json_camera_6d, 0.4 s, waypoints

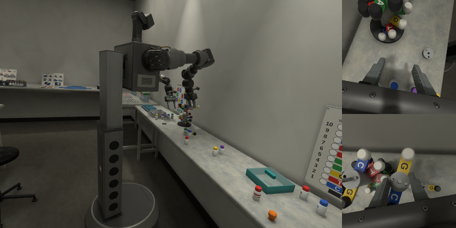R 185 -69 1465, 23 85 47, 64 24 -74, 41. L 12 -63 1670, 18 95 -26, -88 4 -48, 58. Base. Camera 467, 9 -97 -24
{"right": {"position": [0.185, -0.069, 1.465], "rotation": [0.737, -0.471, 0.485, 0.635, 0.236, -0.736], "gripper": 0.041}, "left": {"position": [0.012, -0.063, 1.670], "rotation": [0.441, -0.312, -0.842, -0.879, 0.040, -0.475], "gripper": 0.058}, "base": [0.000, 0.000, 0.000]}

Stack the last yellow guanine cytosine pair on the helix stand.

{"right": {"position": [0.159, -0.157, 1.505], "rotation": [0.336, -0.571, 0.749, 0.940, 0.158, -0.301], "gripper": 0.035}, "left": {"position": [0.013, -0.063, 1.670], "rotation": [0.441, -0.311, -0.841, -0.879, 0.039, -0.476], "gripper": 0.058}, "base": [0.000, 0.000, 0.000]}
